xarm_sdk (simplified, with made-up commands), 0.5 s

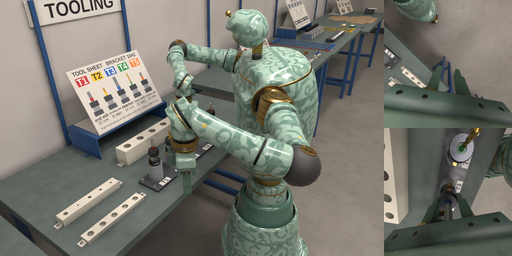R 363 -45 965, 1 -1 -100, -98 22 -1, 41. L 368 457 1064, 0 0 -100, 0 100 0, 30. Base. Camera 367 1116 1602, -2 -88 -48, -100 5 -4
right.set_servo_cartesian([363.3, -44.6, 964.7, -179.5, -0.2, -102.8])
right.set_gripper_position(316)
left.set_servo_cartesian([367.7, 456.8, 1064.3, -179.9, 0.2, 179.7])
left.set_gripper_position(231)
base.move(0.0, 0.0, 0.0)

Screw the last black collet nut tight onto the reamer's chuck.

right.set_servo_cartesian([365.4, -44.3, 965.1, -179.6, 0.2, -135.4])
right.set_gripper_position(2)
left.set_servo_cartesian([368.2, 456.5, 1064.3, -180.0, 0.2, 179.7])
base.move(0.0, -0.1, 0.0)
